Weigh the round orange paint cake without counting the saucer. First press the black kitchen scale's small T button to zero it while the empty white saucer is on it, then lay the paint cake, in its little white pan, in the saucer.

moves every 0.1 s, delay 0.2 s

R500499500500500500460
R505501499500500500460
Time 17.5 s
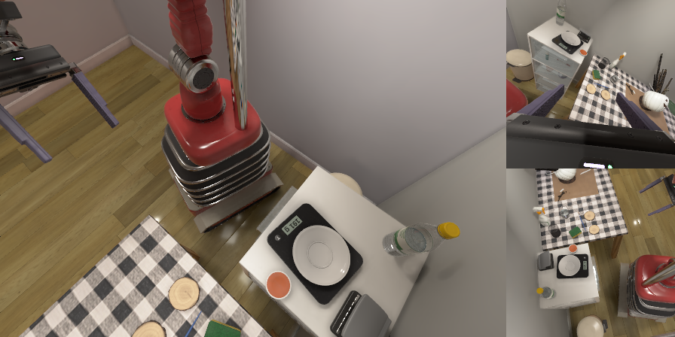C563 R415600315553562442452466419128

R512505497501501500460
R523511495501502499500
R532517493502502498460
R540521491502503497460
R544523490503504497460
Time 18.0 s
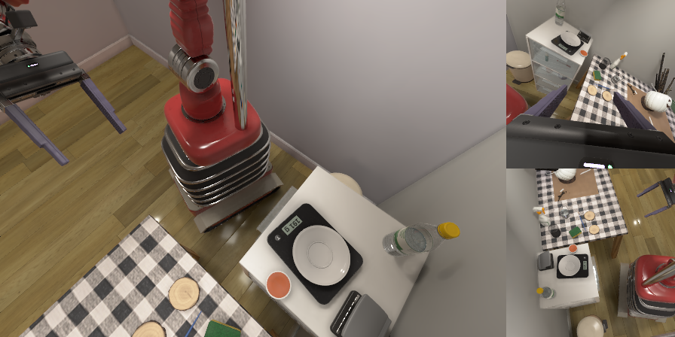C563 R419602314552563442451467420114

R546524489503504497460
R546524489504505496460
R546524489504505496460
R547524489504505496460
R547524489504505495460
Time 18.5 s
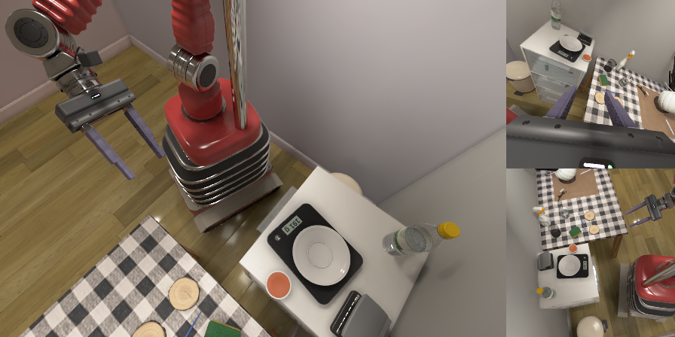C563 R444616308552563443443476422064

R547523489505506495460
R546524489505506495460
R547524489504506495467
R547524489504505495500
R547524489504505496500
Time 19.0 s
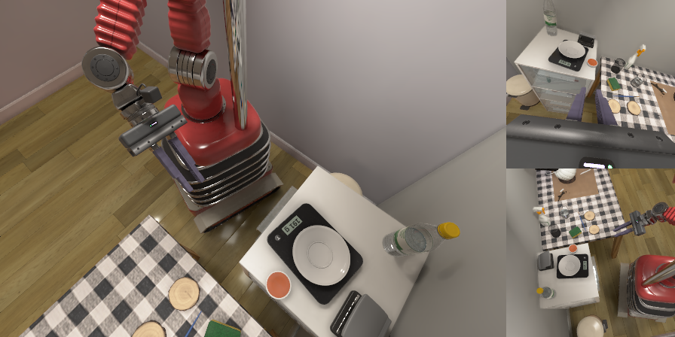C563 R465628303551565443435486425024

R547524488504505496500
R548524488504504496500
R545522489503503496500
R542521490502503497500
R534517492501502498500
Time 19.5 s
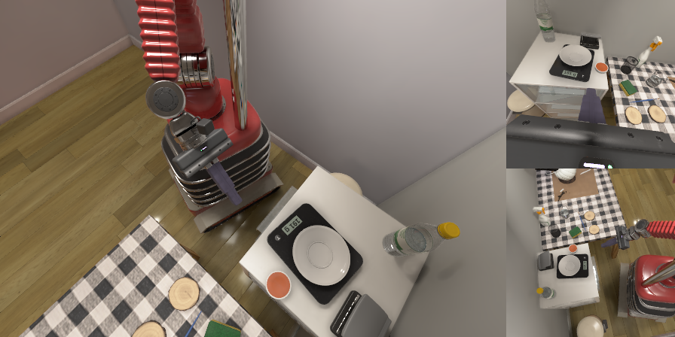C563 R492642296550566444427497431000

R525512494
R514506496500500499500
R507501498
hold
hold
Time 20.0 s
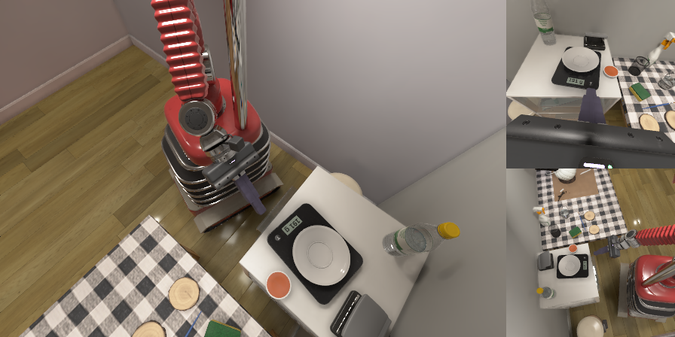C563 R505650293550566444426500433000

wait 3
R500498500
hold
hold
R501499499
R505501494
R510504488
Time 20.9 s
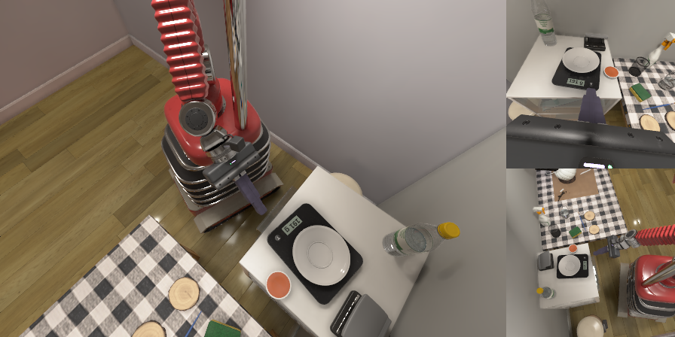C563 R505649293550566444426500433000

R517509480
R522513474
R524518473
R521521476
R514520484
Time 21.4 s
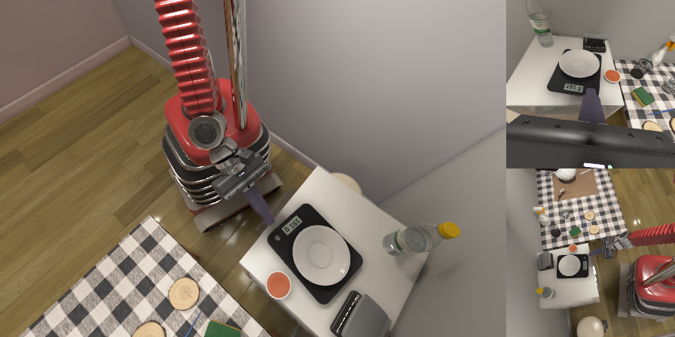C563 R511653286550566444426500433000

R507517491
R503513497
R501511499
R500506500
hold
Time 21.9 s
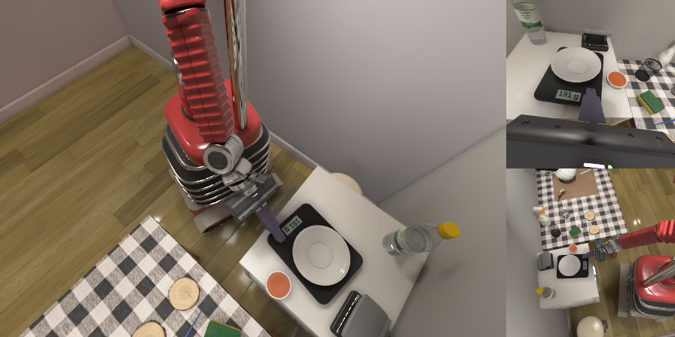C563 R518663278550566444426500433000

hold
R499496500501500500540
R499491499501500500540
R497487494500500500540
R495485488499500500540
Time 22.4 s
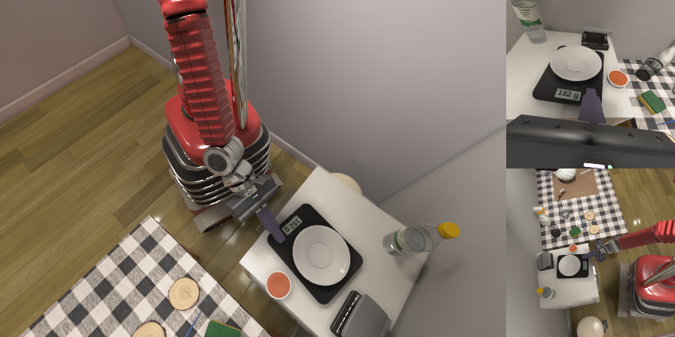C563 R517664278551565444426500433000

R492486480499501500540
R490488473499501499540
R489493470500501499540
R488497470499501499540
R490499474499501500535
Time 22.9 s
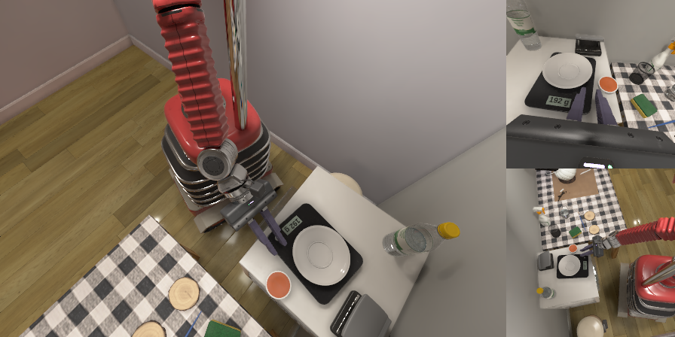C563 R515658270551565443425500434028

R492501479
R495502484
R496502489
R497501494
hold
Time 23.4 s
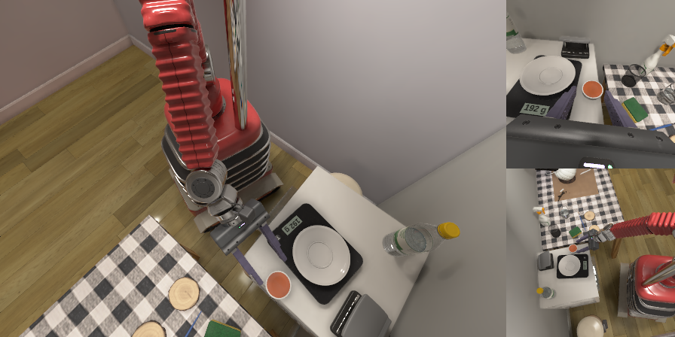C563 R510658258550564442425500434072

hold
hold
R503505497
R506511494
R509515491
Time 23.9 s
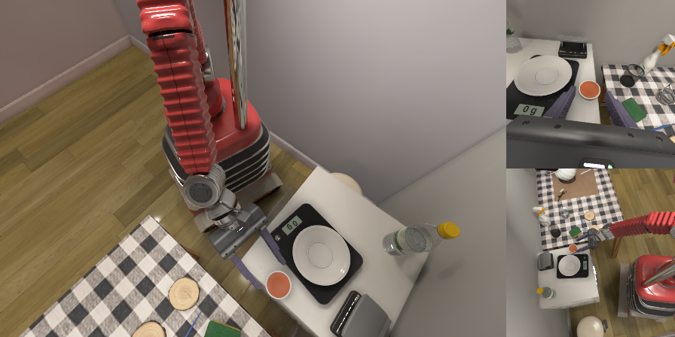C563 R509659257550564442425500434072

R509513490
R509511490500500499500
R508507491
R508504491
R508501491
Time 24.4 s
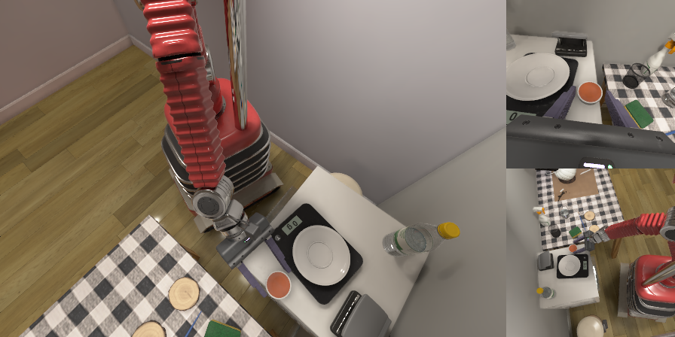C563 R513666253551564442425500434072

R506500494
hold
hold
R499499500500500500493
hold
hold
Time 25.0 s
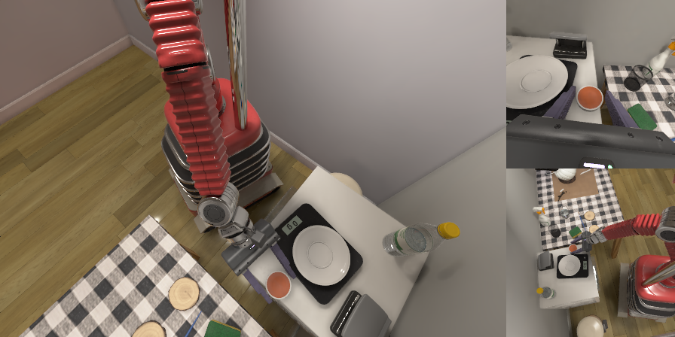C563 R516667249551564442425500434072

hold
hold
R500499500500500500493
hold
R500499500500500500493
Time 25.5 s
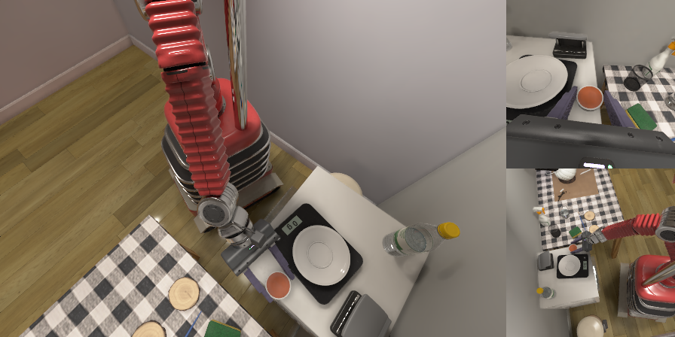C563 R516667249551564442425500434065

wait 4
R500491500
R501483501
R503472502
R508468505
R521470514499496500500
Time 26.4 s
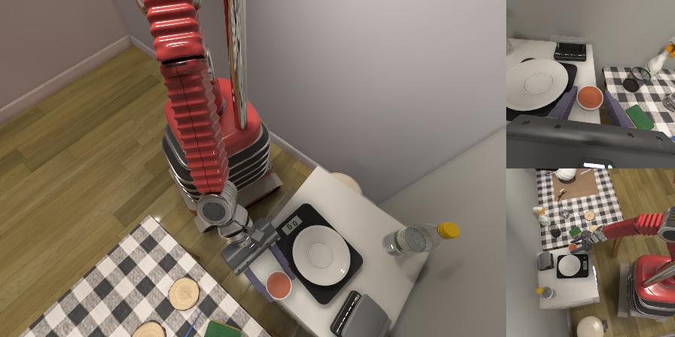C563 R516663249551564442425500434064

R535478523499491500500
R544488529500486500500
R545496530501484500500
R540503527500485500500
R534506523500489500500
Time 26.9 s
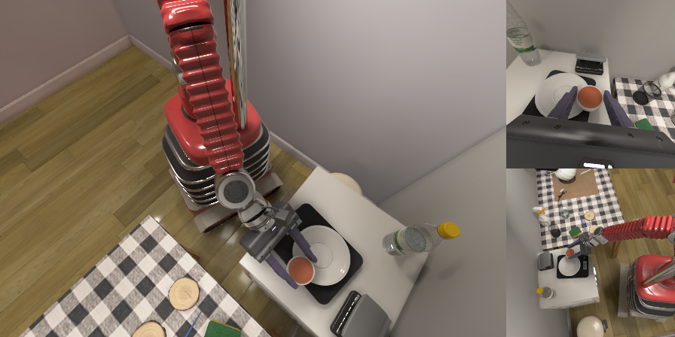C563 R531652259558564449434500425064

R525506516500493500500
R516505511500495500500
R508502506
hold
R500499500
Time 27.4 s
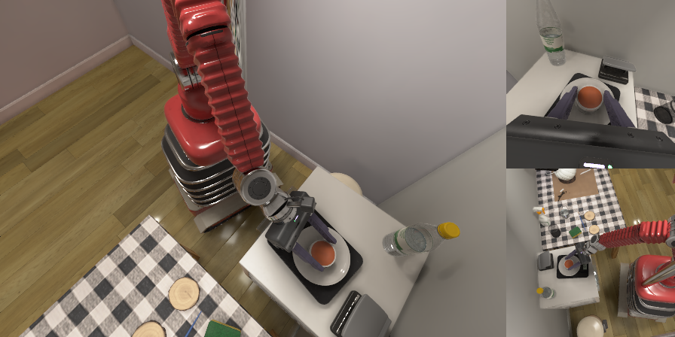C563 R545655268565564459447499415064

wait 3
R500504499
R500509499
R500511500
R500509500
R500506500
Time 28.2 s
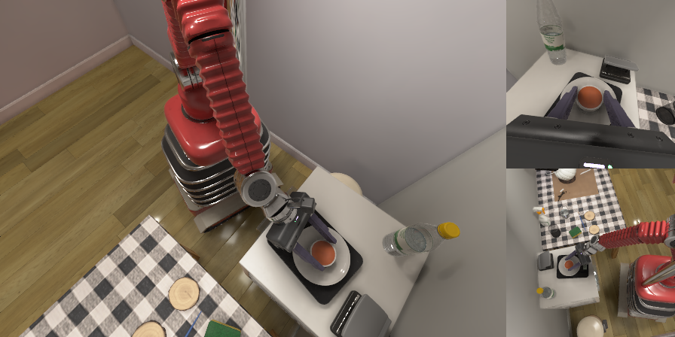C563 R545658268565564459447500415064

R500505500
hold
hold
hold
R500500500500500500500
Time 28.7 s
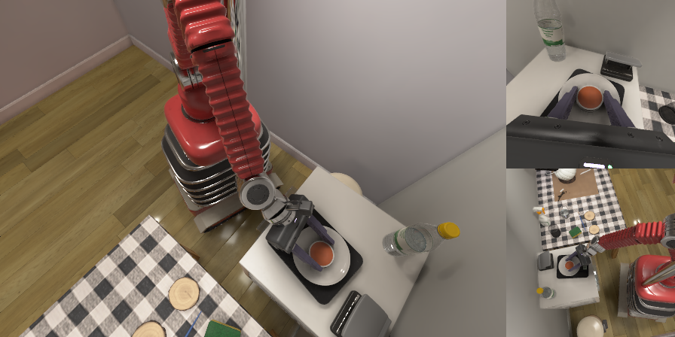C563 R545661268565564459447500415064

R500500500500500500510
hold
hold
hold
hold
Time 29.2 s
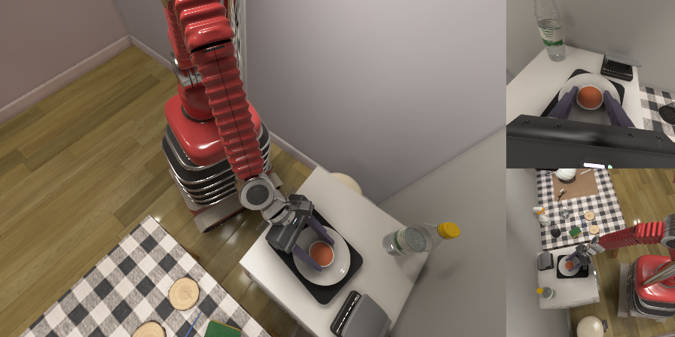C563 R545661268565564459447500415064

hold
R500497500
R499491501
R498484501500500500540
R494475503500500500540
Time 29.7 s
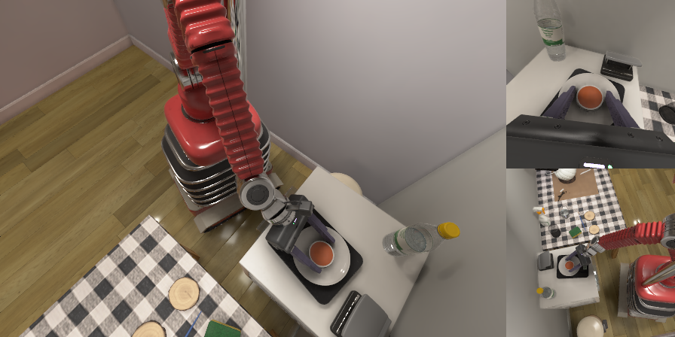C563 R545661268565564459447500415074

R490468506500500500540
R483464511500500500540
R478464515500500500540
R476468516500500500540
R477474514
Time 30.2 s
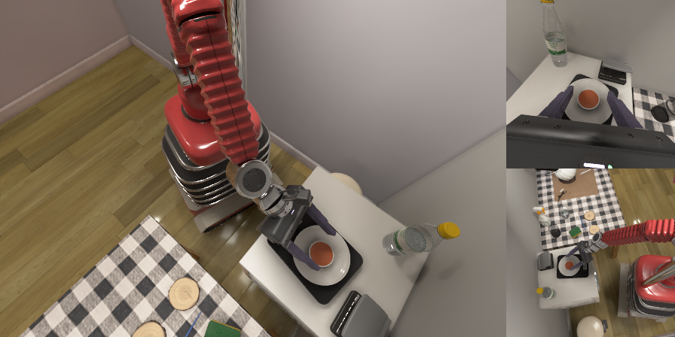C563 R541649270565564459447500415087

R482481511
R487487508
R494494505
hold
hold
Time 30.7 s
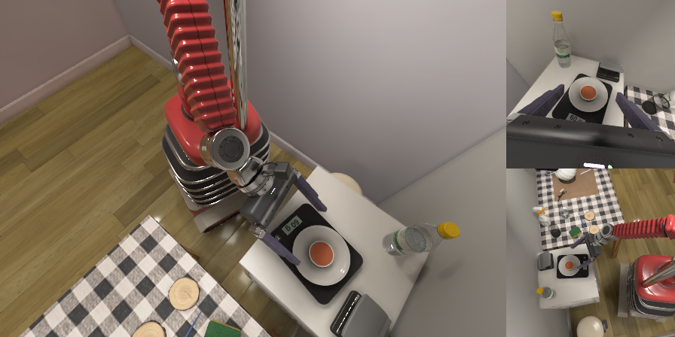C563 R531637277565563458447499415127

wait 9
R500498500
hold
hold
hold
hold
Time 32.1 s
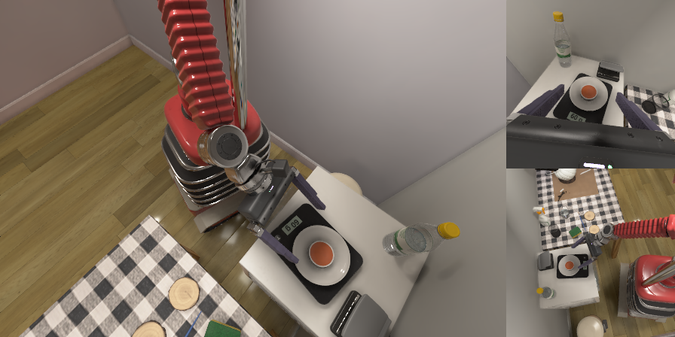C563 R530636277565564459447500415127

done
